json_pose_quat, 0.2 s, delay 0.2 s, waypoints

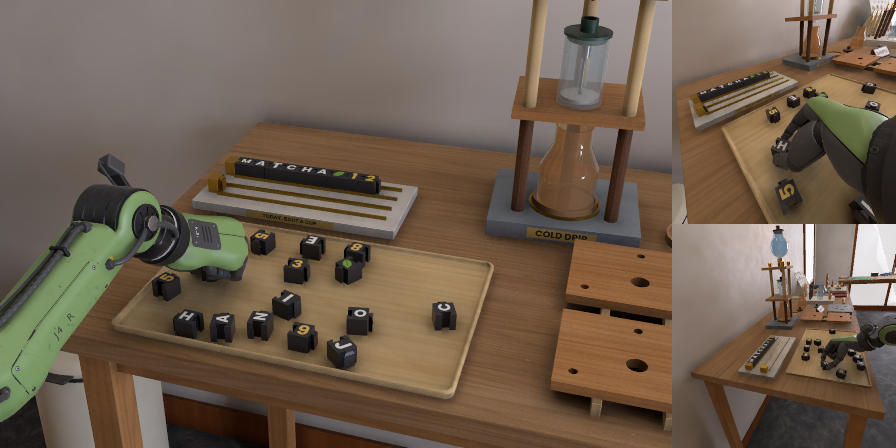R 476 -181 23, 41 43 -81, 73 -69 0, 11, tips 15 30 125, 16 67 125, 7 44 74, -10 40 66. Base. Camera -245 -778 596, 76 44 -49, 50 -87 0
{"arm": {"position": [0.476, -0.181, 0.023], "rotation": [0.123, -0.873, -0.376, -0.285], "gripper": 0.011, "thumb": [0.015, 0.030, 0.125], "index": [0.016, 0.067, 0.125], "middle": [0.007, 0.044, 0.074], "ring": [-0.010, 0.040, 0.066]}, "base": [0.000, 0.000, 0.000]}

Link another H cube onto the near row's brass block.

{"arm": {"position": [0.477, -0.181, 0.024], "rotation": [0.116, -0.874, -0.395, -0.258], "gripper": 0.000, "thumb": [0.015, 0.033, 0.124], "index": [0.016, 0.062, 0.124], "middle": [0.007, 0.044, 0.071], "ring": [-0.010, 0.040, 0.064]}}
